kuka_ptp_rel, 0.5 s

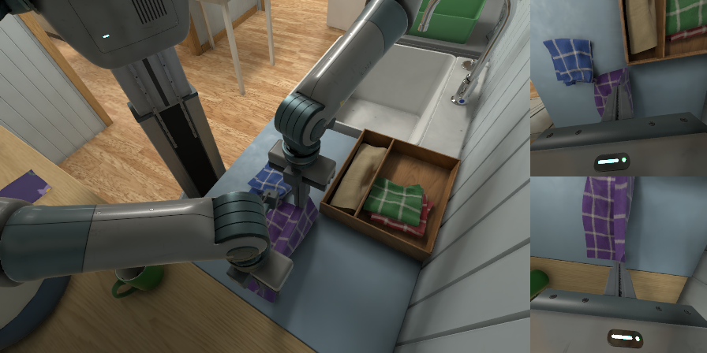R joints 78 17 -100 81 -99 75 -47, 644 -52 110, 0 0 -100, 92 39 0, 2. L joints 82 31 -110 107 75 -69 13, 542 128 107, 0 0 -100, 92 39 0, 2. Torso joints 880. Base. Camera 802 -78 669, -54 25 -81, 55 83 -11

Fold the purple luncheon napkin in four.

R: PTP_REL {A1 0.62, A2 -3.49, A3 1.11, A4 -7.59, A5 1.93, A6 0.92, A7 -4.55}
R: GRIP(5.4)
L: PTP_REL {A1 1.10, A2 0.32, A3 1.02, A4 -4.53, A5 3.06, A6 -0.28, A7 -5.64}
L: GRIP(4.6)
